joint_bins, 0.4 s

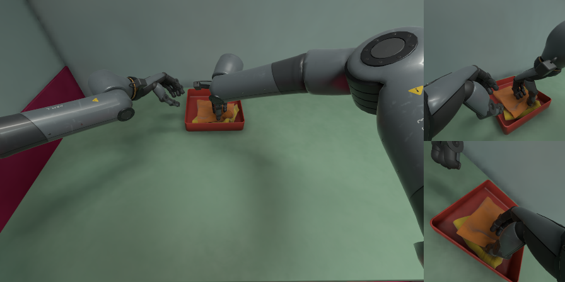R joints 99 31 -113 74 87 -44 66, 700 -22 47, -18 -1 -98, 98 8 -18, 30, tips 17 23 124, 26 70 124, 6 70 124, -15 70 121. L joints 57 69 -66 104 65 -18 61, 674 115 138, 10 -64 -76, -96 12 -23, 33, tips 17 -22 123, 26 -71 125, 6 -71 125, -15 -71 121. Torso joints 584. Base. Head 0 49. Camera 128 0 536, 66 0 -75, 0 -100 0

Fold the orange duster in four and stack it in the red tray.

126 127 127 127 125 130 130 81 128 128 128 128 128 128 128 128 128 128 128 128 128 128 128 128 128 128 128 86 128 128 128 128 128 128 128 128 128 128 128 128 128 128 128 128 128 128
